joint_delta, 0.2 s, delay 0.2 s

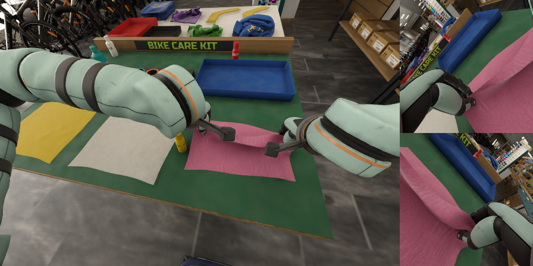R joints 116 66 -85 133 -149 98 -111, 507 -105 27, 0 0 -100, 100 0 0, 0, tips 14 37 102, 17 47 105, 3 45 104. L joints 115 63 -77 131 99 -106 130, 506 89 53, 0 0 -100, -100 0 0, 0, tips 15 -37 102, 18 -48 105, 4 -47 104. Torso joints 81. Base. Camera 272 21 359, 58 20 -79, 21 -97 -9

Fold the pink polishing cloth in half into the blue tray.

R534513523489550511466500t504528483i499478488m501491496 L542512516484559492479500t503472483i498524488m500509495 B500500500
